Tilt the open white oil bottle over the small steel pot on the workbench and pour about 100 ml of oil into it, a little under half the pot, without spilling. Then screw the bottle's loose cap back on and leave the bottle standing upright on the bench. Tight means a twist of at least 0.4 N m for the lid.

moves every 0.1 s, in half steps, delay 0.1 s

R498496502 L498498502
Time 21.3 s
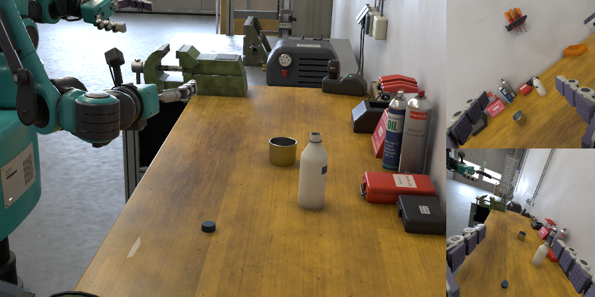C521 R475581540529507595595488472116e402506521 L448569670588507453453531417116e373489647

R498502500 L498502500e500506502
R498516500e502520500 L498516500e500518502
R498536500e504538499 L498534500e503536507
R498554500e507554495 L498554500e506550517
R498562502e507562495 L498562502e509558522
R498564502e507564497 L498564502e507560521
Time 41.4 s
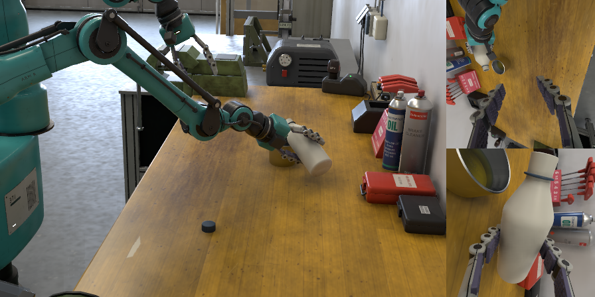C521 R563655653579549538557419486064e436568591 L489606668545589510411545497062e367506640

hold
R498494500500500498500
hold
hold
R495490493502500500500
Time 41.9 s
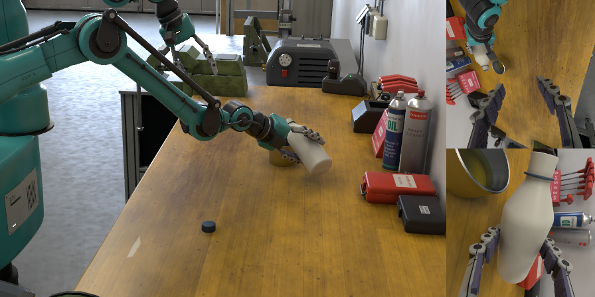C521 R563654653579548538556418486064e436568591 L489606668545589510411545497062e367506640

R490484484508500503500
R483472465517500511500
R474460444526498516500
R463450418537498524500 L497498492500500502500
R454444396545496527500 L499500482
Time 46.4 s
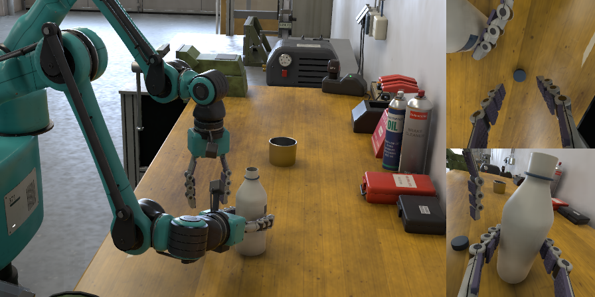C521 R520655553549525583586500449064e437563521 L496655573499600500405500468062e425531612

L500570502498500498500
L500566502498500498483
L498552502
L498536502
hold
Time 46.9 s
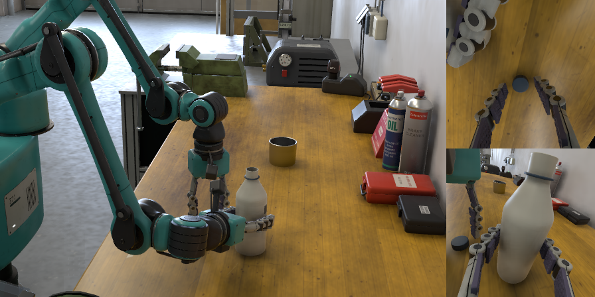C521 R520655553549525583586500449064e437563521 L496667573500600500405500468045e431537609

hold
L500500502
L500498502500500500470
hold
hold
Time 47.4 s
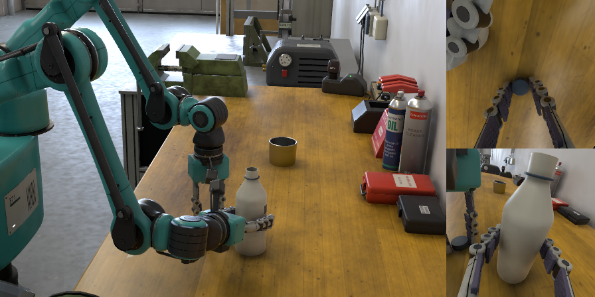C521 R520655553549525583586500449064e437563521 L496669573500600500405500468030e431538609

hold
hold
hold
L498486502
L498474502
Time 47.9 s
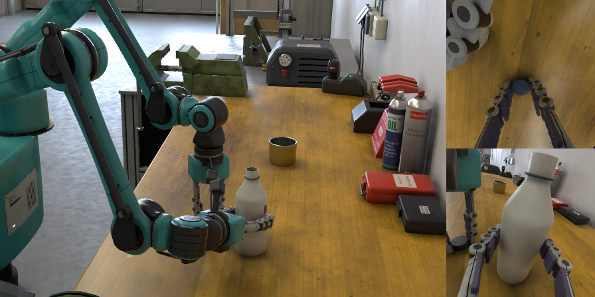C521 R520655553549525583586500449064e437563521 L496669573500600500405500468030e431538609

L500448500
L502424498
L507396495
L509376491
L512362490
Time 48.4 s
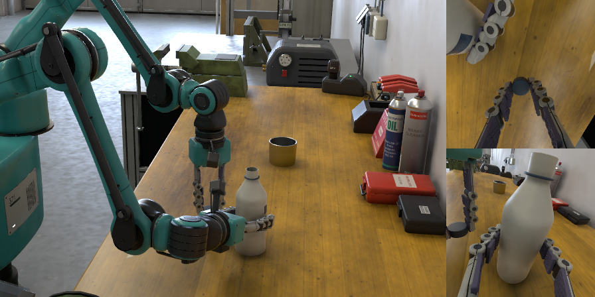C521 R520655553549525583586500449064e437563521 L497654572500600500405500468030e425530612

L514356486
L516354486500502500500
L519356483
L526360475500504500500
L537368465
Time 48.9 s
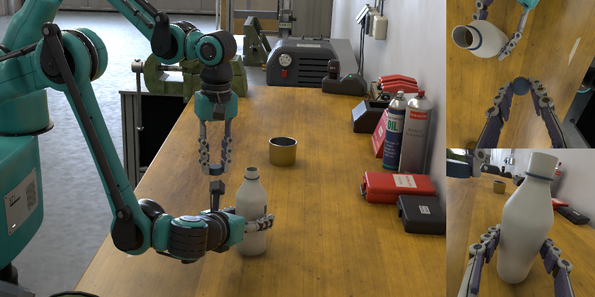C521 R520655553549525583586500449064e437563521 L501627569500600500405500469030e416522616

L554386447
L570410433498502500500
L575442426
L573468428498504500500
L557486444
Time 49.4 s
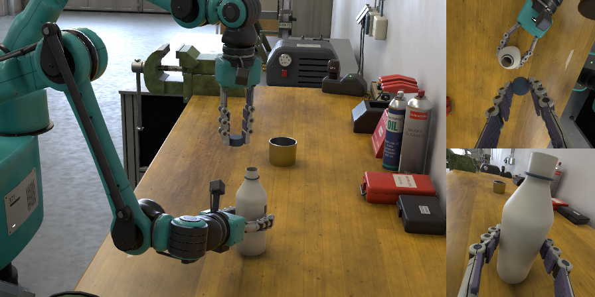C521 R520655553549525583586500449063e437563521 L512610558499600500404499471030e420527613

L540494459
L521498479
L509498491
L502498498
hold
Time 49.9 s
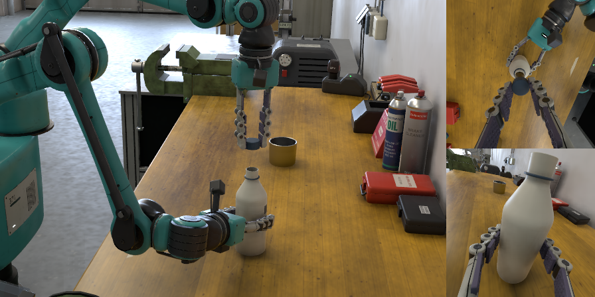C521 R520655553549525583586500449063e437563521 L519610551499600500404499472030e427535607

hold
L500504502
L500512502
L502530502500500498500
L501544504
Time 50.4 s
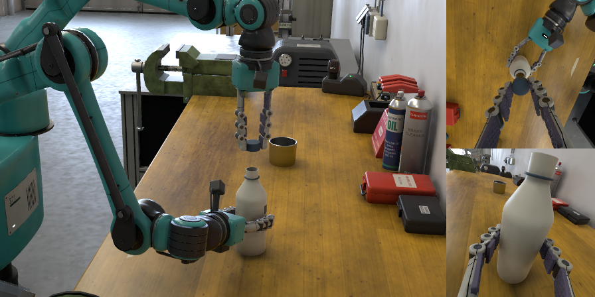C521 R520655553549525583586500449063e437563521 L519612551500600500404500472030e428536607

L501552504
L499548504
L500538502
L500528502
L500520502
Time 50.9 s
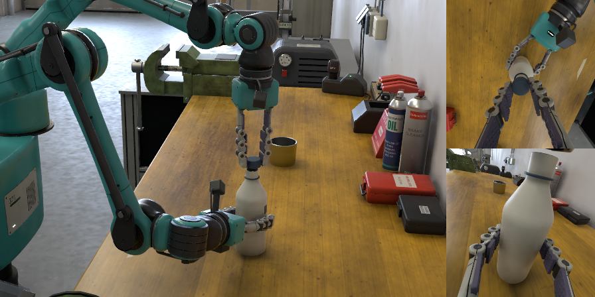C521 R520655553549525583586500449063e437563521 L520621551500600500404500472030e429537606

L498516502
L498510502
hold
hold
L500500502
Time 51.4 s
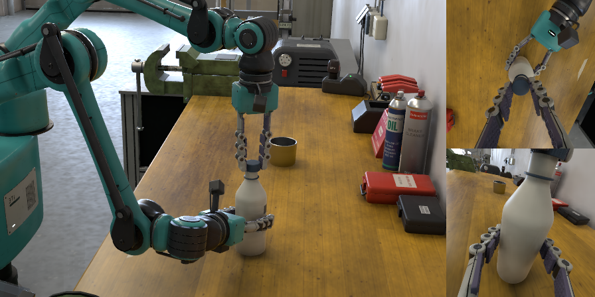C521 R520655553549525583586499449063e437563521 L519622551500600500404500472030e430538606

L500488502500500498500
L500464502
L498440502
L496432501
L498444502
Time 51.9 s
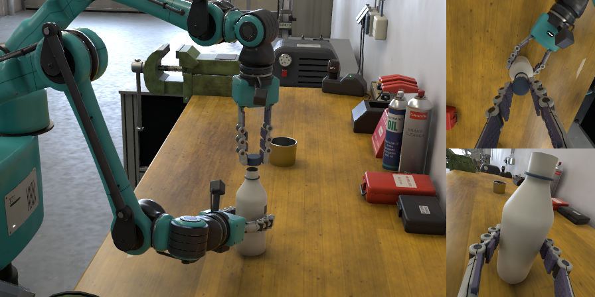C521 R520655553549525583586500449063e437563521 L520617551500600500404500472030e429537606

L498464502
hold
hold
hold
hold
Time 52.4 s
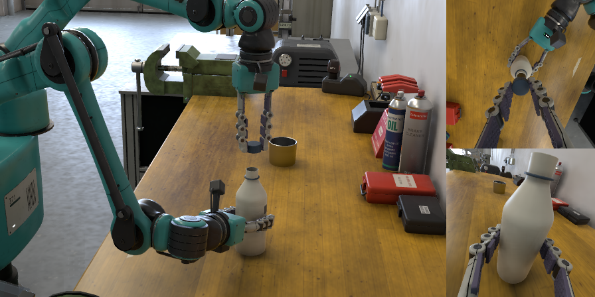C521 R520655553549525583586500449063e437563521 L519611551501600500404501472030e428536607

L498504502
L497512504
L497528504
L497538504
L497544504
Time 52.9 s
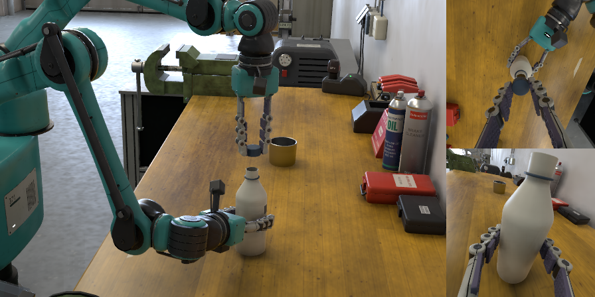C521 R520655553549525583586500449063e437563521 L519614551501600500404501472030e428536607

L497540504
L497532504
L498524502
L498518502
L500514502
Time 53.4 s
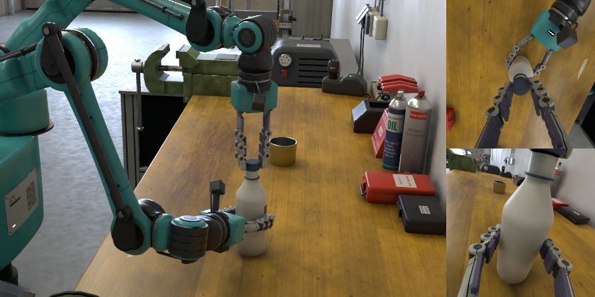C521 R520655553549525583586500449063e437563521 L519622552501600500404501472030e429537606

L500508502
hold
hold
L498498502
hold
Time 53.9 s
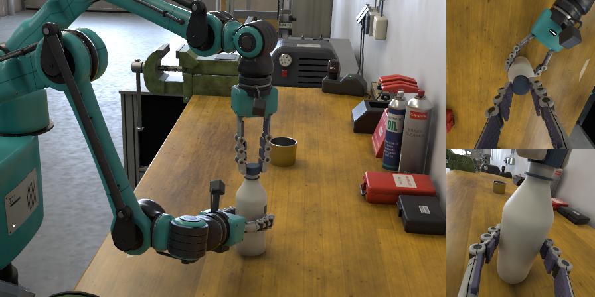C521 R520655553549525583586500449063e437563521 L519624552501600500404501472030e429538606

hold
hold
L498500502500510502500
L498504502500526502500
L498504502500554500500
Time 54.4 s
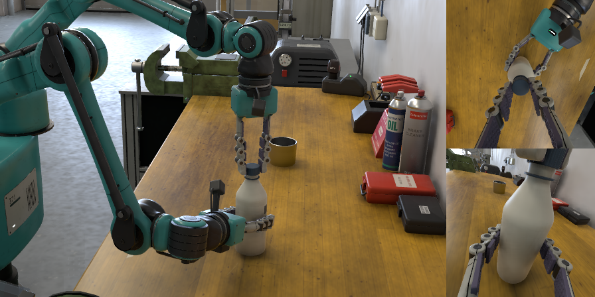C521 R520655553549525583586500449064e437563521 L519624551500600500403500476030e430538606

L498502502500582500500
L498500502500610500500
L498500502500630500500
L498500502500642500500
L498500502500648500500
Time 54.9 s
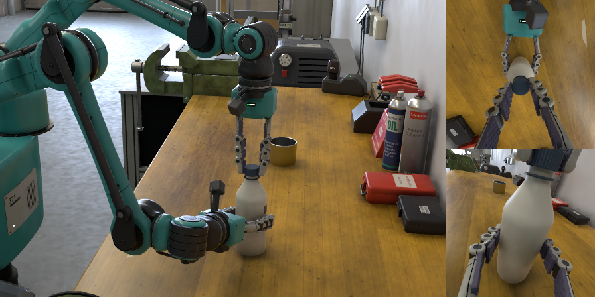C521 R520655553549525583586500449064e437563521 L519624552500600500410500544030e430538606

L498500502500650500500
L498500502500650500500
L498500502500650500500
L498500502500650500500
L498500502500652500500
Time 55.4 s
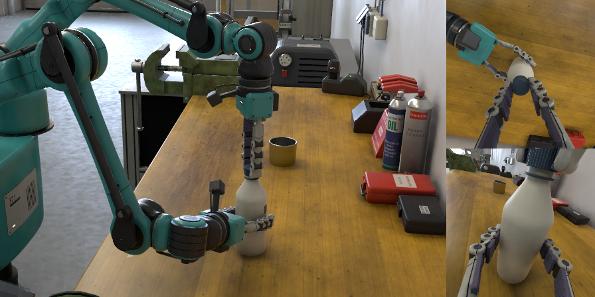C521 R520655553549525583586500449064e437563521 L519624552500600500479500598030e429538606

L497500504500652500500
L497500504500652502500
L497500504500650502500
L497500504500650502500
L497500504500650502500
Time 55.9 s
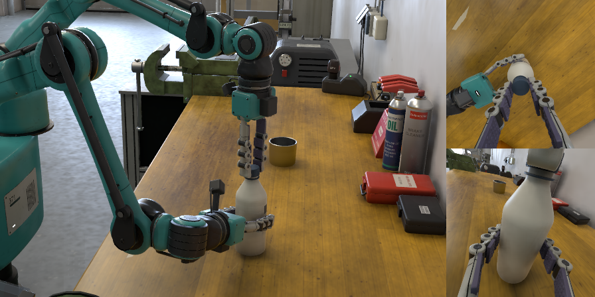C521 R520655553549525583586500449064e437562522 L519625552501600500579499562030e429538606

L497500504500650502500
L498500502500650502500
L498500502502652502500
L498500502502650502500
L497500504502638502500
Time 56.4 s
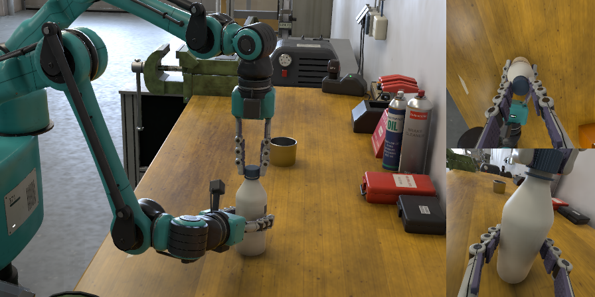C521 R520655553549525583586500449064e437562522 L519625552501600500597499476030e429538606

L497500504500624502500
L499500504500604502500
L499500504502588502500
L500500502502570502500
L497500504502556500500
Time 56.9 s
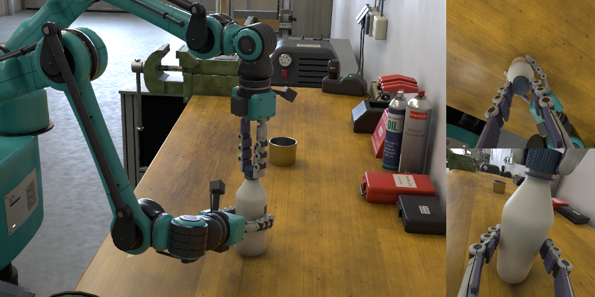C521 R520655553550525583586500449064e437562522 L519625552500600500550500414030e430538606

L497500504502542500500
L497500504502532500500
hold
hold
hold
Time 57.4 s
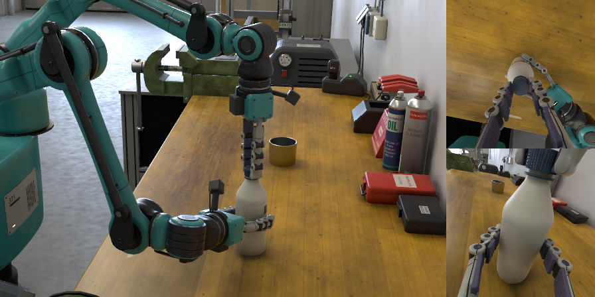C521 R520655553551525582585500448064e437562522 L519625552501600500534500406030e429538606

hold
R500496502500500500500 L500496502500500500500
hold
hold
hold
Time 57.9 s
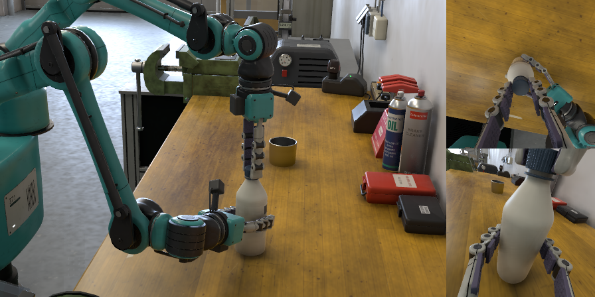C521 R520655553551525582585500447064e437562522 L519625552500600500534500406030e430538606

hold
hold
hold
hold
hold
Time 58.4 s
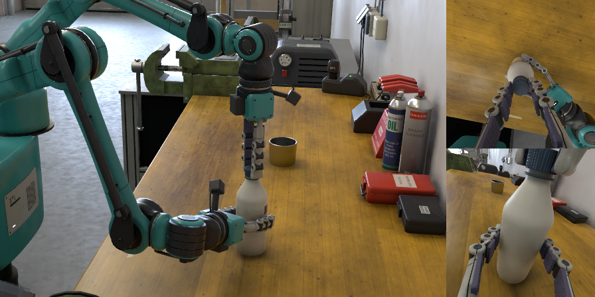C521 R520655553551525582585500447063e437562522 L519625552500600500534500406030e430538606

R498496502500500500540 L498496502500500500532
R498496502500500500540
R498496502500500500540
R498496502500500500540
R498496502500500500531
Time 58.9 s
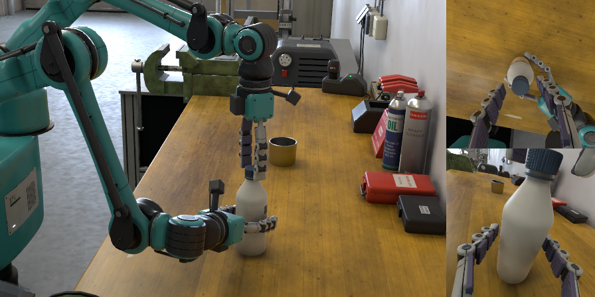C521 R520655553551525582585500447093e437562522 L519625551500600500534500406062e430538606

hold
hold
R495494495498496500500 L497488504500504500500
R488490484 L497474506
R477480466498494500500 L499446508498504498500
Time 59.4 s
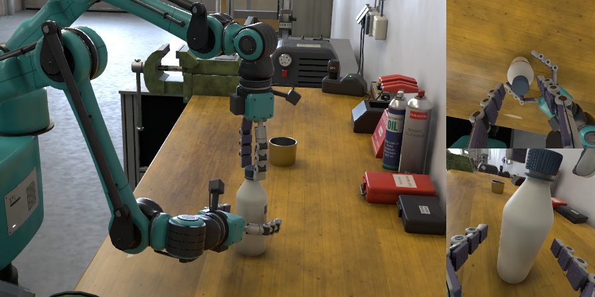C521 R520655553550526583586500448112e436562521 L519624552500600500533500406062e429538606

R465466448 L504422513495500491500
R455448431 L519410533489494480500
R449434418 L536414556484488471500
R449428420 L549430578481484465500
R455430431 L554450585479484465500
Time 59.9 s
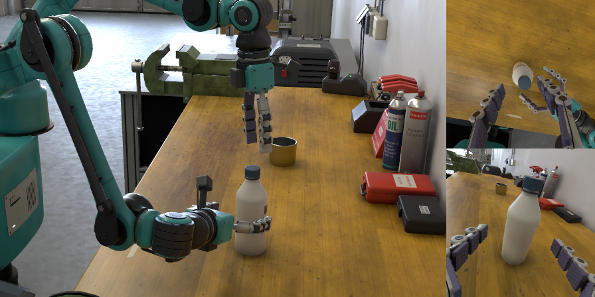C521 R513647541549526583586500450112e431556516 L523611557510599495535492407062e425531611

R467444449 L546468571484488471500
R479458467 L533478553489492478500
R488474482 L518486531494496487500
R493486493502500498500
hold
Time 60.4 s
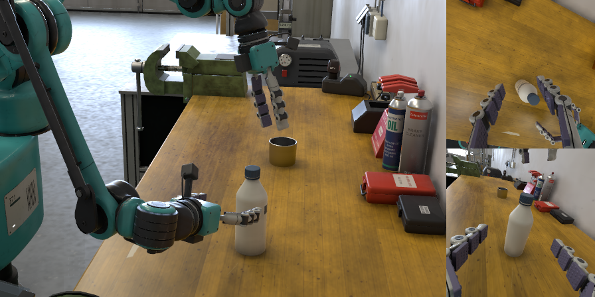C521 R508638532548526583586500450112e424548512 L530605568527596487539477411062e418523620

R498496502
hold
hold
hold
hold
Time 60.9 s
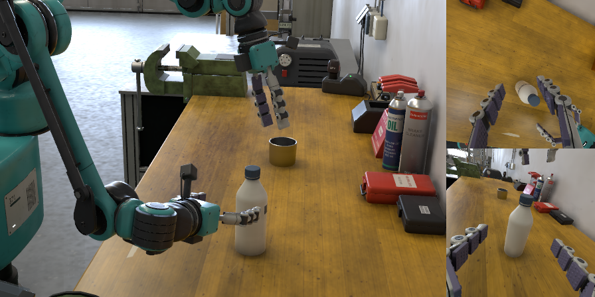C521 R508638532549525584586500450112e424548512 L531605568527595487539477411062e418522620

R499496506
hold
hold
hold
hold
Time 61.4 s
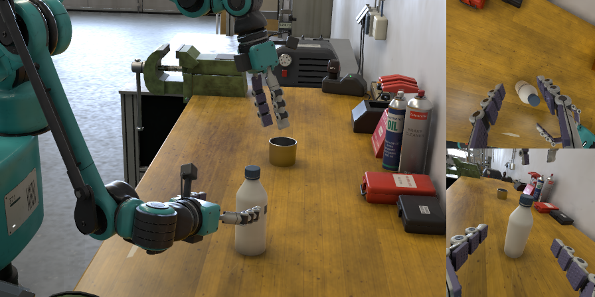C521 R508638532549525584586500450112e424548512 L531605568527595487539477411062e418522620

hold
hold
hold
hold
hold
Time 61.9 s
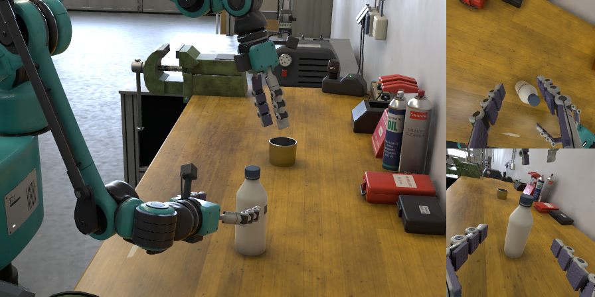C521 R508638532549525584586500450112e424548512 L531605568527595487539477411062e418522620

hold
hold
hold
hold
hold
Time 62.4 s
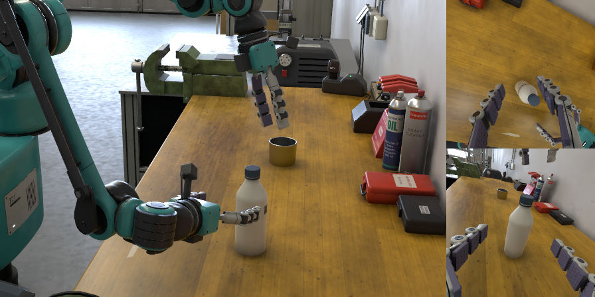C521 R508638532549525584586500450112e424548512 L531605568527595487539477411062e418522620

hold
hold
hold
hold
hold
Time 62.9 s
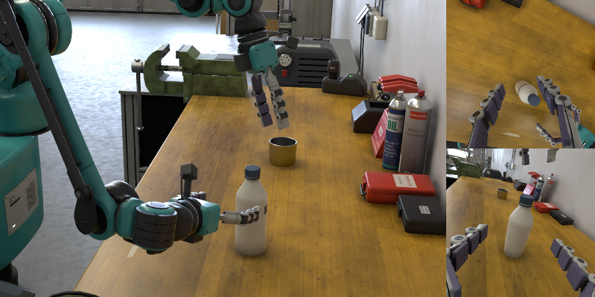C521 R508638532549525584586500450112e424548512 L531605568527595487539477411062e418522620

done
